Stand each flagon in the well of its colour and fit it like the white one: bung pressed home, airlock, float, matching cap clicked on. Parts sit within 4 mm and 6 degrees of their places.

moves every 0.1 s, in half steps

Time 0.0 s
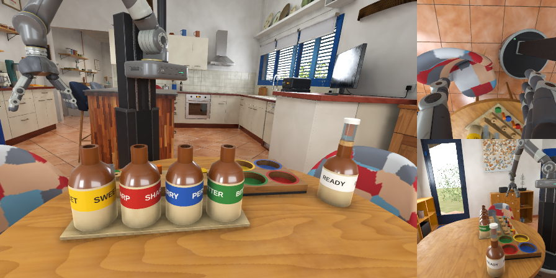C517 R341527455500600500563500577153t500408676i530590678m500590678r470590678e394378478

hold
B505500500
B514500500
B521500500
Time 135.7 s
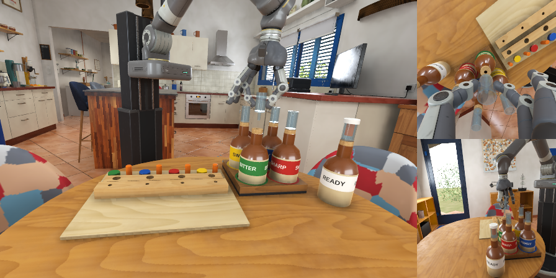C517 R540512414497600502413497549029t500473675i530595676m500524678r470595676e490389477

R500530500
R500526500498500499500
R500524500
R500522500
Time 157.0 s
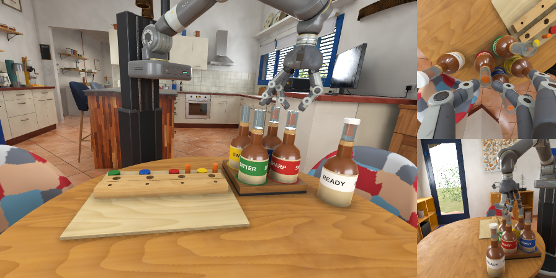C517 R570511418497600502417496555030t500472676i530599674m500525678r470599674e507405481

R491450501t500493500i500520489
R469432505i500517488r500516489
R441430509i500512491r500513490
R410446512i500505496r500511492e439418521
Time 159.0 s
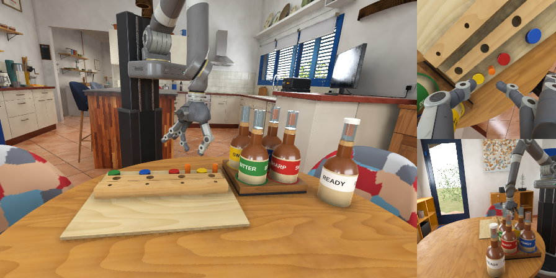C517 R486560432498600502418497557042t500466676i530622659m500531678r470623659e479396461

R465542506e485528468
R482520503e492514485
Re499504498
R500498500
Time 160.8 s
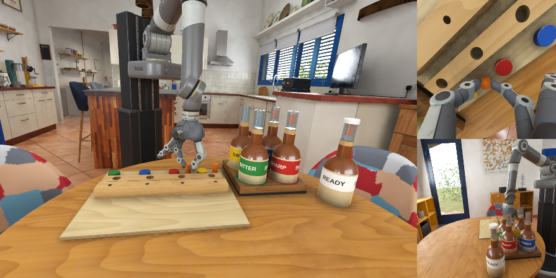C517 R482574432498600502418497557019t500476675i530621661m500518678r470622660e479409452

Rt500499500m500498499
Rt500502499i500503498m500494497r500501499
Rt500505498i500499501m500490496r500498502
R500494500t500508497i500494505m500490496r500494505
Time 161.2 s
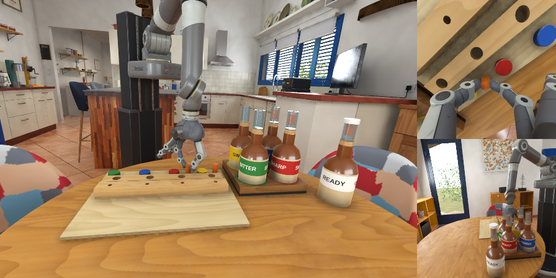C517 R482574432498600502418497557017t500476675i530622660m500516677r470621661e479409452

R502472501i500492506r500492506
R506446502i500491507r500491506
R519416506500496500500t500507498i500493505m500490497r500494504e502430547
R537396509500494500500i500492505r500498501e507416567
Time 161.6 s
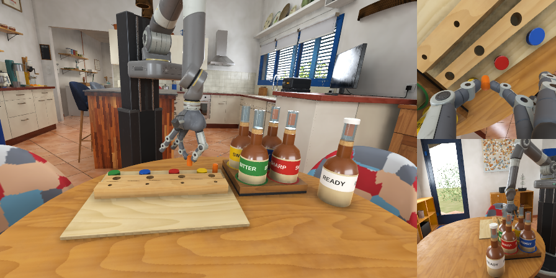C517 R484563432498600502417497556016t500477675i530612667m500516677r470606671e478399458

R549388511499494502500e509420578
R557390513501494502500i500495503m500490496e510426583
R565390514502492501500i500494503
R569392513502490501500
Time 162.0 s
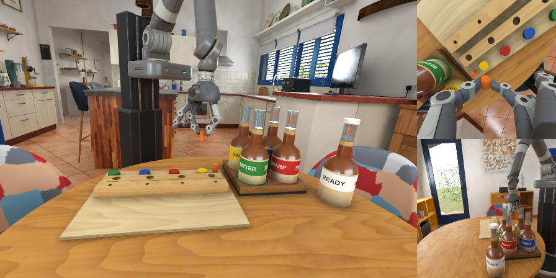C517 R497538435498600501414497551016t500477675i530604672m500516678r470603673e480381476

R571396515502490501500i500495503r500505497
R574398517500492500500i500495502
R579400516500492500500
R585408518502492501500
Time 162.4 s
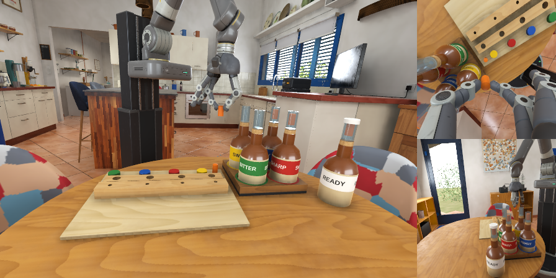C517 R513515439498600501411497545016t500477675i530597675m500516678r470607671e479371492

R591424518501494502500i500497501e505490533
R595442519499494502500
R581468516500496500500
R559492514
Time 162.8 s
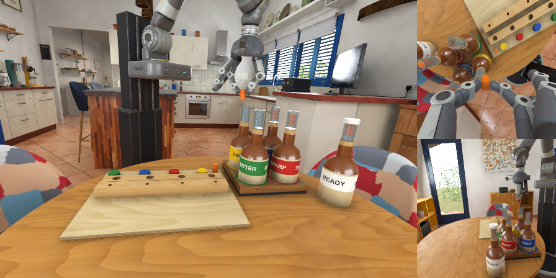C517 R532502443496600501409496542016t500477675i530595676m500516678r470608671e481371498

R531500507
hold
hold
hold
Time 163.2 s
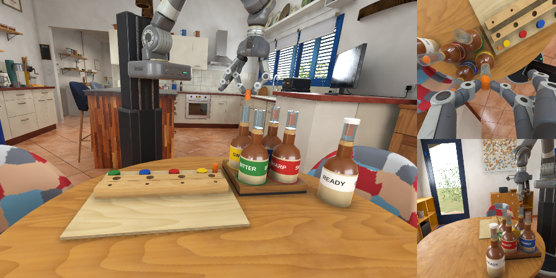C517 R536502444497600501409496542016t500477675i530595676m500516678r470608671e483372498

hold
hold
hold
R498514499
R496528499
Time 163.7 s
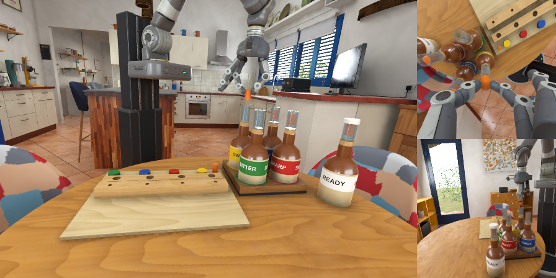C517 R536503444497600501409497542016t500477675i530595676m500516678r470608671e484372497

R496534499
R498534499
R498528499
R500520500
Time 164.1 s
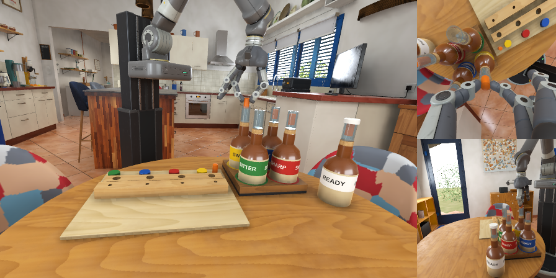C517 R535510443497600501409496542016t500477675i530595676m500516678r470608671e487375495

R499512502
R499506502
hold
hold
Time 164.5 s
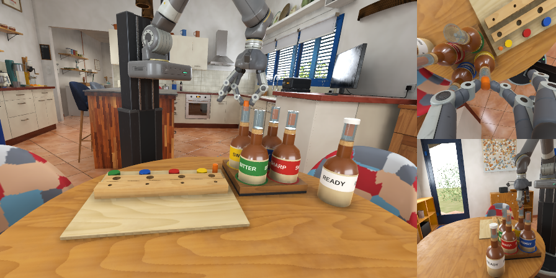C517 R535512444497600501409497542016t500477675i530595676m500516678r470608671e487376495

hold
R500500500500498500500t500503499m500495498
R500500500500496500500t500501500m500499500
Rt500498500m500501500
R500500500t500497500m500502500
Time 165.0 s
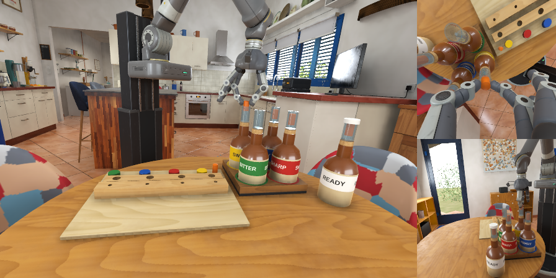C517 R535512444497600501408497540018t500476675i530595676m500518678r470608671e487376495

Rt500496500m500503500
R500496500t500492500i500509496m500511500r500505497
R500474500t500491500i500519490m500512500r500511492
R492454498t500494500i500520488m500510500
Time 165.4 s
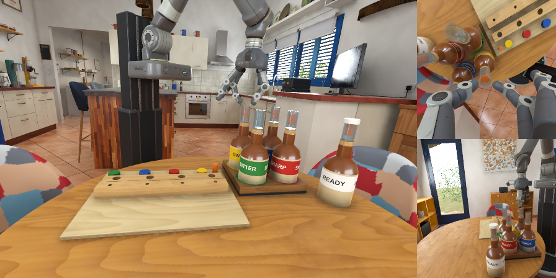C517 R535510444497600501408497540034t500469675i530603672m500526678r470611668e486375496

R468460490i500516489r500506495
R439478481i500512490r500505495
R418500473i500509493r500507494
R411522470i500506495r500508494
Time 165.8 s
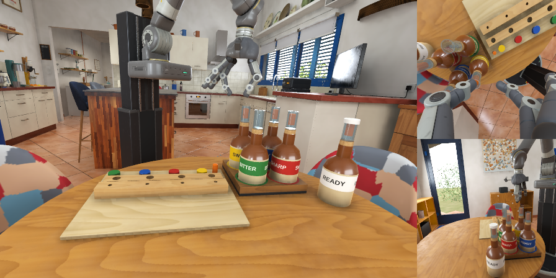C517 R523505440497600501408497540042t500467675i530621659m500531678r470620661e479370496

R427560478e491510462
R450596485500502500500
R472614489
R487618496r500501499
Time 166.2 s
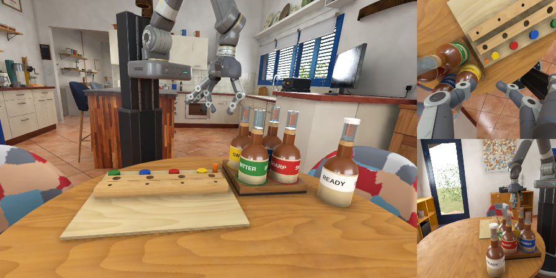C517 R511524436497600502409497541042t500467675i530624657m500531678r470623658e481376486

R492620498
R494620498
R496616499500502500500r500502498e532578443
R496608499e527576448
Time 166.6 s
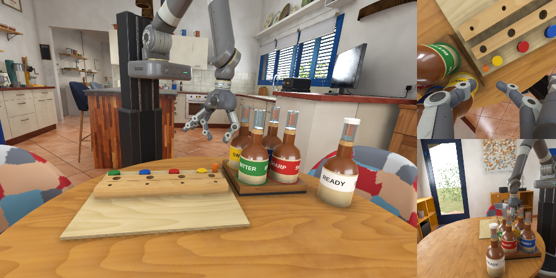C517 R510550436496600502409496541042t500467675i530624657m500531678r470623659e490393473

R498582499e520562462
R500554500e511540476
R500528500r500503497
hold
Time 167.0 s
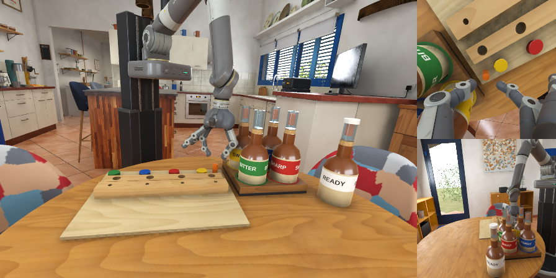C517 R509564435497600502409496541042t500467675i530624657m500531678r470623659e493403466

R500500500498500499500
hold
hold
hold
hold
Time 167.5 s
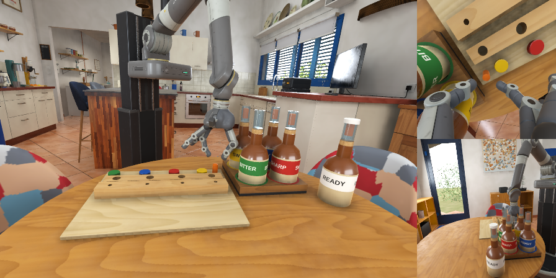C517 R509564435497600501409497541042t500467675i530624657m500531678r470622659e494403467

R498522499t500504501m500495500r500502498
R498542499
R500544500t500504500m500495500
R499534502t500505500m500495500
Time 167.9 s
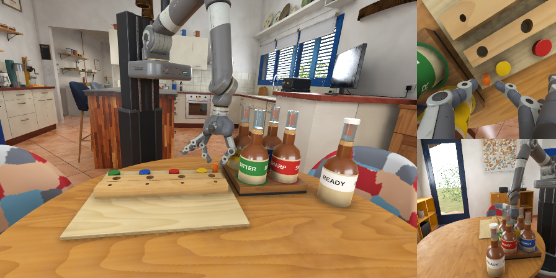C517 R509571435497600502409496541034t500470676i530624657m500527678r470621660e495409464

R499522502t500506500m500495500
R502510501m500495500
R500504500t500505500m500495500
Rt500505500m500495500
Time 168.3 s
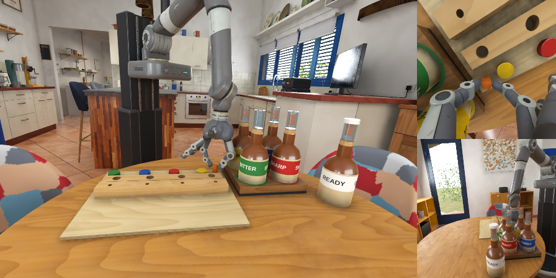C517 R509574435497600501409497541024t500475676i530624657m500522678r470621660e496412463

R500500500t500505500m500495500
Rt500505500m500495500
Rt500502499m500496498
Rt500504498i500495504m500492497r500500499
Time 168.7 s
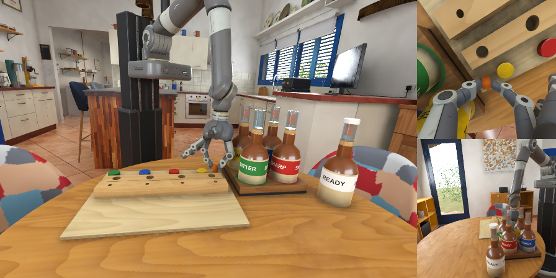C517 R509574435497600501409497541017t500478676i530624657m500519678r470621660e496412463

Rt500507497i500493506m500487495r500496503
R500496500i500492506m500488496r500493506
R500474500t500508497i500492506r500494505
R500448500i500492506r500495503
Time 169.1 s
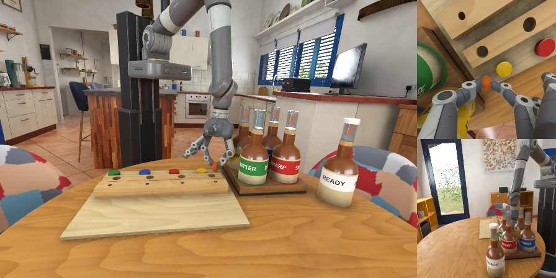C517 R509572435497600501409497541016t500479676i530616664m500518678r470613667e495410464

R502418499500496500500i500492505r500496503
R506396495500494500500i500492505r500498501e472420537
R513386491502494501500i500492505r500501499e468418542
R519382487502494501500i500492505e470426549
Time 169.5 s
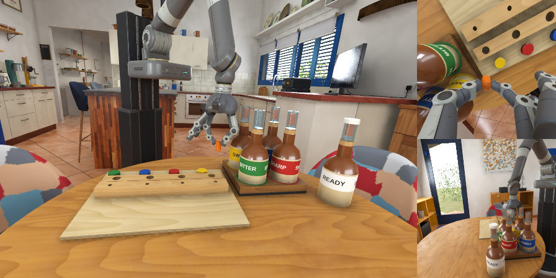C517 R511547434497600501407497538016t500479676i530605671m500518678r470608670e490393472

R524384484502492501500i500492504r500497502e472434550
R529384482499492502500i500491504r500495503e471444546
R535386475499492502500e476454539
R540390471502490501500
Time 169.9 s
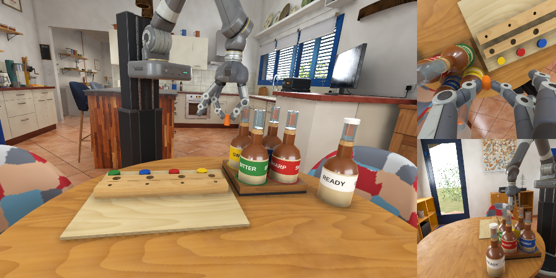C517 R518521430497600501405497532016t500479676i530596675m500518678r470603673e483380482

R551398463502490501500
R562408456500492500500i500499501r500498501
R572430451500494500500
R577454448502496501500
